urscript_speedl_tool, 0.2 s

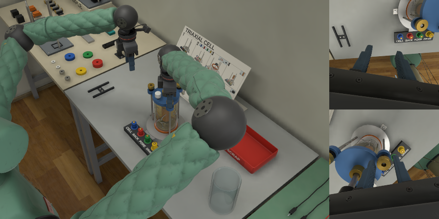R 15 920 968, 0 100 0, -3 0 -100, 37. L -144 855 1121, 0 100 0, 33 0 -94, 48. Base. Camera 1151, 0 71 71, 100 1 0

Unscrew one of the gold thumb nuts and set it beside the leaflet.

speedl(in_tool([0.001, 0.002, -0.002, -0.01, 0.00, -0.17]), a=5) # right
rq_move(255) # right
speedl(in_tool([-0.002, -0.001, 0.000, 0.00, 0.00, 0.00]), a=5) # left
rq_move(143) # left
set_base([0.000, 0.000, 0.00])
